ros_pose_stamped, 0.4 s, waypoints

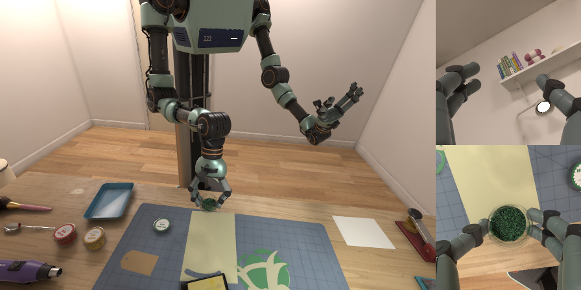R 488 -325 86, 16 -16 -97, -79 -61 -3, 41, tips 0 -29 144, 12 29 146, -12 30 146. L 606 73 380, 31 -46 83, -34 -87 -35, 68, tips 0 43 146, 12 -42 147, -12 -42 147. Camera 828 -587 542, -66 55 -51, 62 78 4
right_pose: {position: {x: 0.4884, y: -0.3250, z: 0.0862}, orientation: {x: 0.890, y: -0.441, z: 0.108, w: 0.036}}
right_gripper: {position: 0.0414}
right_thumb: {thumb_x: 0.0000, thumb_y: -0.0287, thumb_z: 0.1442}
right_index: {index_x: 0.0115, index_y: 0.0294, index_z: 0.1461}
right_middle: {middle_x: -0.0115, middle_y: 0.0302, middle_z: 0.1459}
left_pose: {position: {x: 0.6062, y: 0.0732, z: 0.3797}, orientation: {x: 0.196, y: -0.213, z: 0.948, w: 0.134}}
left_gripper: {position: 0.0681}
left_thumb: {thumb_x: 0.0000, thumb_y: 0.0431, thumb_z: 0.1456}
left_index: {index_x: 0.0115, index_y: -0.0420, index_z: 0.1469}
left_middle: {middle_x: -0.0115, middle_y: -0.0420, middle_z: 0.1469}

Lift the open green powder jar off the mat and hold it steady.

right_pose: {position: {x: 0.5602, y: -0.2425, z: 0.1335}, orientation: {x: 0.959, y: -0.270, z: 0.060, w: -0.064}}
right_gripper: {position: 0.0269}
right_thumb: {thumb_x: 0.0000, thumb_y: 0.0007, thumb_z: 0.1329}
right_index: {index_x: 0.0115, index_y: 0.0050, index_z: 0.1389}
right_middle: {middle_x: -0.0115, middle_y: 0.0039, middle_z: 0.1379}
left_pose: {position: {x: 0.6071, y: 0.0735, z: 0.3791}, orientation: {x: 0.196, y: -0.213, z: 0.948, w: 0.134}}
left_gripper: {position: 0.0682}
left_thumb: {thumb_x: 0.0000, thumb_y: 0.0427, thumb_z: 0.1460}
left_index: {index_x: 0.0115, index_y: -0.0424, index_z: 0.1469}
left_middle: {middle_x: -0.0115, middle_y: -0.0424, middle_z: 0.1469}
